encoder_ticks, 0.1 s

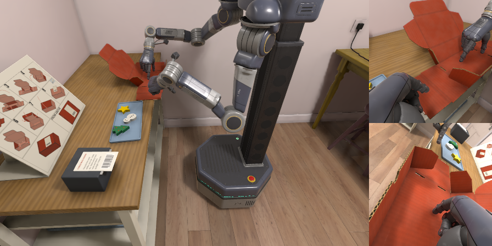R joints 51 58 -67 69 86 -84 -70, 521 -240 773, 1 1 -100, 19 98 1, 72, tips 15 -13 122, 16 104 124, 6 44 75, -10 40 66, -21 39 60. L joints 40 20 -48 109 50 -83 12, 432 46 823, -21 -53 -82, -92 38 -2, 69, tips 16 12 123, 16 -101 125, 6 -43 75, -10 -40 66, -21 -39 60. Torso joints 475. Base. Camera 344 917 1310, -1 -78 -63, -100 3 -2
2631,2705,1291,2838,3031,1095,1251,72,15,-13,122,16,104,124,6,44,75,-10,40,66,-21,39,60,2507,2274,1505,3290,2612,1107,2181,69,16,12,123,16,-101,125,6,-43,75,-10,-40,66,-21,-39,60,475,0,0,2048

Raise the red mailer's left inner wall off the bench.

2628,2699,1284,2827,3026,1097,1240,57,14,-8,123,18,91,127,6,44,75,-10,40,66,-21,39,60,2575,2185,1536,3272,2667,1109,2112,70,15,12,123,16,-105,124,6,-44,75,-10,-40,66,-21,-39,60,475,0,0,2048
